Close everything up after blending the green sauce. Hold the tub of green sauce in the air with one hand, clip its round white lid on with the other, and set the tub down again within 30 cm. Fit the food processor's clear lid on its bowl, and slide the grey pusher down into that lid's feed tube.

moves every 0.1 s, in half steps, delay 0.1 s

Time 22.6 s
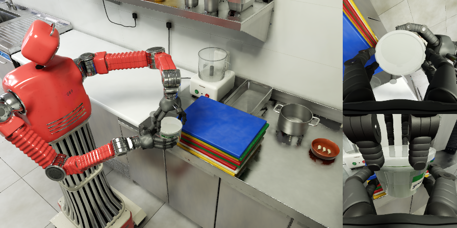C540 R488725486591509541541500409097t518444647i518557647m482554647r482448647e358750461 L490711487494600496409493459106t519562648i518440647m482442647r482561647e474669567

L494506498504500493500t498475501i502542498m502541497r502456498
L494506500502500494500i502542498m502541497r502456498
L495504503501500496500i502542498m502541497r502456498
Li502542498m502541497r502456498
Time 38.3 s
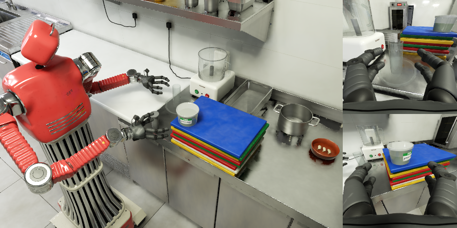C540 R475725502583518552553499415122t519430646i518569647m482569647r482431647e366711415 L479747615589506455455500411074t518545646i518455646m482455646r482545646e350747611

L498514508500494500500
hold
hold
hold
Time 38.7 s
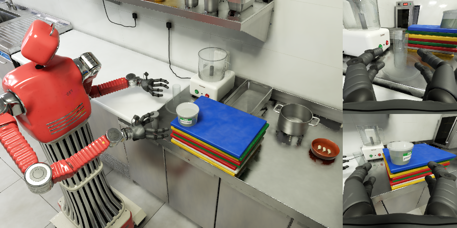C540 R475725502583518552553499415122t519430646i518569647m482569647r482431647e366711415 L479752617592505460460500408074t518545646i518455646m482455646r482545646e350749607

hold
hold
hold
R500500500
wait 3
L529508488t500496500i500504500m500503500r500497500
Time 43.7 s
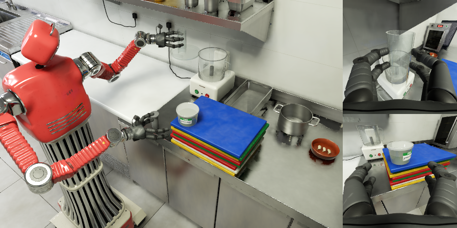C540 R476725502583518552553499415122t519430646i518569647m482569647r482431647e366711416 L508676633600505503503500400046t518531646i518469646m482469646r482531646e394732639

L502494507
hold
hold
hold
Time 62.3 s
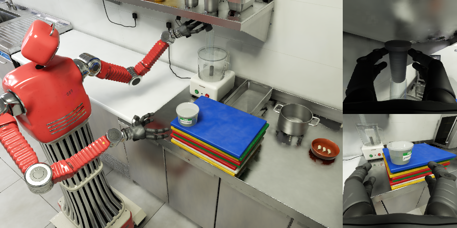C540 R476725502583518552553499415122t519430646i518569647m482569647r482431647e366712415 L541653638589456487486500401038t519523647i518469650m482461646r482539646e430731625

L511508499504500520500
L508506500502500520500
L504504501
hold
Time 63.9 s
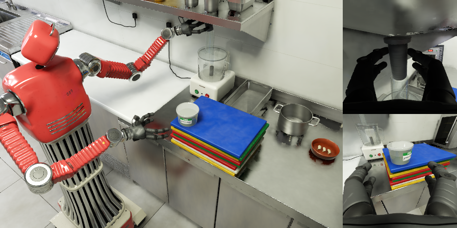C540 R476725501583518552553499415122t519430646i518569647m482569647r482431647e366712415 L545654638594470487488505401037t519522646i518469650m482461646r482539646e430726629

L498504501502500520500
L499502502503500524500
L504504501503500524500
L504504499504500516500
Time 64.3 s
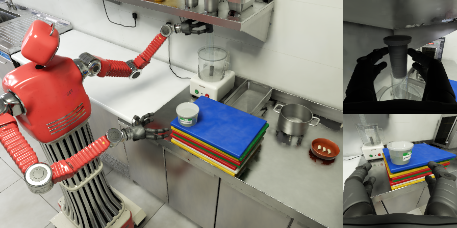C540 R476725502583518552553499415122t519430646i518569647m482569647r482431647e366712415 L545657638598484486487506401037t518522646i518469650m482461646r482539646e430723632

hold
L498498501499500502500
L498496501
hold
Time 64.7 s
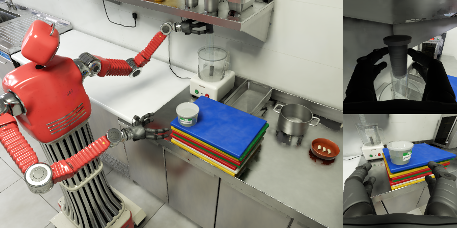C540 R476725502583518552553499415122t519430646i518569647m482569647r482431647e366712415 L546657638598489486487506401037t518522646i518469650m482461646r482539646e430721633

L500498500
L502502499502502507500
L506506500502502513500
L506512500504500516500
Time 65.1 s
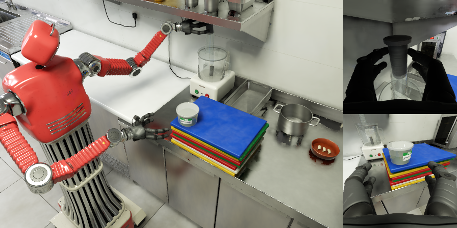C540 R476725502583518552553499415122t519430646i518569647m482569647r482431647e366712415 L546658637599492485486506401037t518522646i518469650m482461646r482539646e430720634

L506518500502500515500
L506524500501500511500
L504528499
L502530501
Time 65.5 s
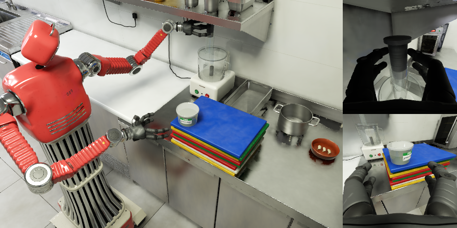C540 R476725501583518552553499415122t519430646i518569647m482569647r482431647e366712415 L548663637599501486485506401037t518522646i518469650m482461646r482539646e431717635

L500528500
L498522499
L498516501
L498510501
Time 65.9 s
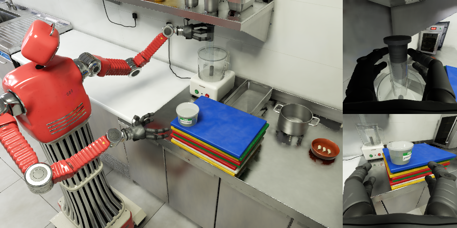C540 R476725502583518552553499415122t519430646i518569647m482569647r482431647e366712415 L548669637599501486486506401037t518522646i518469650m482461646r482539646e429721634

hold
L500500500
hold
L498498501
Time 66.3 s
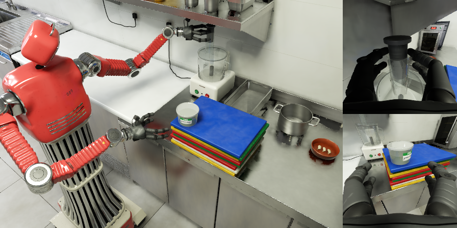C540 R476725502583518552553499415122t519430646i518569647m482569647r482431647e366712415 L548670637599501486485506401037t518522646i518469650m482461646r482539646e428722634

hold
Lt500510500i500491500
Lt500513501i500490501
Lt500514501i500490500
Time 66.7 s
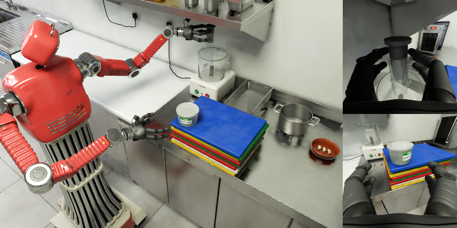C540 R476725502583518552553499415122t519430646i518569647m482569647r482431647e366712415 L548670637599501486485506401046t518528647i518466650m482461646r482539646e428722634

Lt500513500i500493499
Lt500510499i500496498
Lt500505499i500496498
Lt500501500
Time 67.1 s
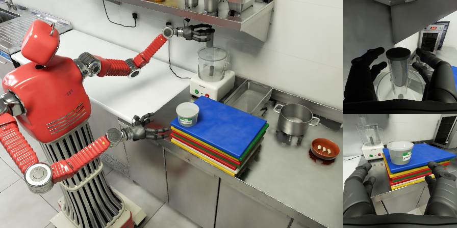C540 R476725502583518552553499415122t519430646i518569647m482569647r482431647e366712415 L548670637599501486485506401070t518543647i518457649m482461646r482539646e428722634

Lt500499500i500499499
Li500501499
Li500501499
Li500501499
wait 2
L480498504
L456498508
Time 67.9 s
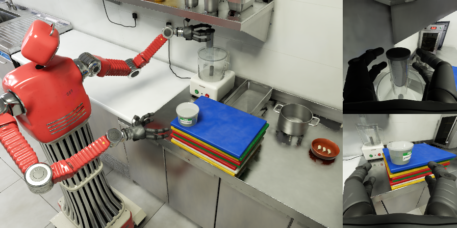C540 R476725502583518552553499415122t519430646i518569647m482569647r482431647e366712415 L548670637599501486485506401070t518543647i518457647m482461646r482539646e428722634

L432498511
L417498512
L408504514
L406506515
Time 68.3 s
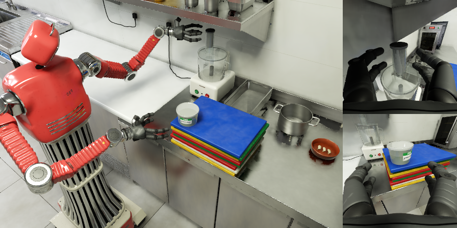C540 R476725502583518552553499415122t519430646i518569647m482569647r482431647e366712415 L533671640599501486486506401070t518543647i518457647m482461646r482539646e421728634

L406508515
L410508515e453534488
L419506513
L430506510
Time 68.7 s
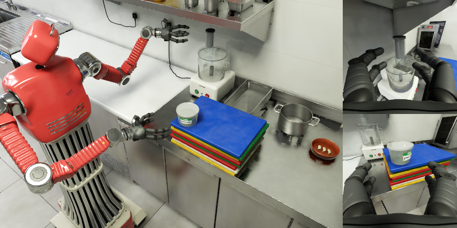C540 R476725502583518552553499415122t519430646i518569647m482569647r482431647e366712415 L513673643599501486486506401070t518543647i518457647m482461646r482539646e410736632

L447504509
L460502507
L477500506
L491500502
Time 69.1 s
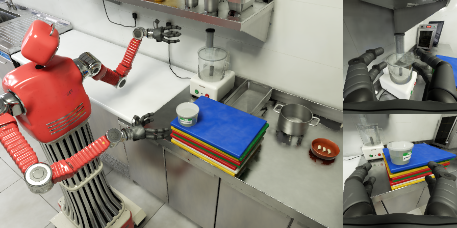C540 R476725502583518552553499415122t519430646i518569647m482569647r482431647e366712415 L503674644599501486486506401070t518543647i518457647m482461646r482539646e403739630

hold
hold
hold
hold
hold
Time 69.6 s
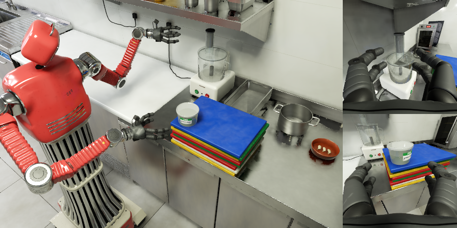C540 R476725502583518552553499415122t519430646i518569647m482569647r482431647e366712415 L503674644599501486485506401070t518543647i518457647m482461646r482539646e403740630

hold
hold
hold
hold
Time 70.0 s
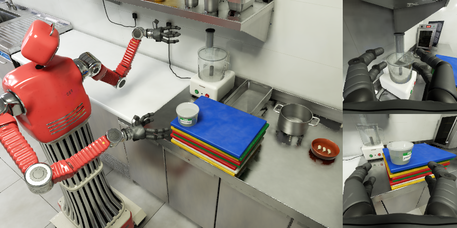C540 R476725502583518552553499415122t519430646i518569647m482569647r482431647e366712415 L503674644599501486485506401070t518543647i518457647m482461646r482539646e403740630

hold
hold
hold
hold
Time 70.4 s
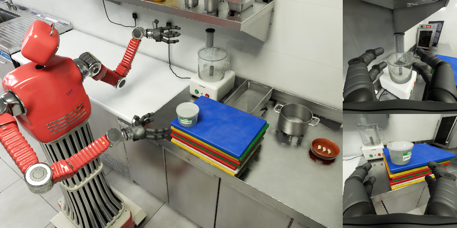C540 R476725502583518552553499415122t519430646i518569647m482569647r482431647e366712415 L503674644599501486485506401070t518543647i518457647m482461646r482539646e403740630

done
